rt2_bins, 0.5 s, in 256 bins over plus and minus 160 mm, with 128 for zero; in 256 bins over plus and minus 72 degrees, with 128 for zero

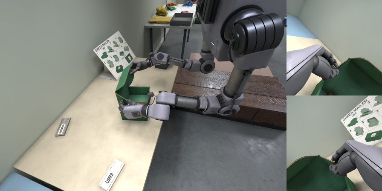R 497 -137 185, 54 81 -24, 83 -55 -1, 2, tips 15 36 124, 21 54 126, 5 53 125, -11 51 121, -29 50 109. L 498 136 185, 51 -82 -25, -85 -53 1, 3, tips 15 -37 124, 21 -56 125, 5 -55 126, -11 -53 120, -29 -50 109. Base. Camera 335 651 714, 8 -72 -68, -100 -4 -7

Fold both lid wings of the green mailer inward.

0 120 147 128 128 128 137 165 128 117 129 129 144 127 128 143 128 127 141 128 125 141 128 119 110 128 127 128 120 161 128 140 129 130 110 128 128 115 127 127 118 129 124 112 128 128 128 128
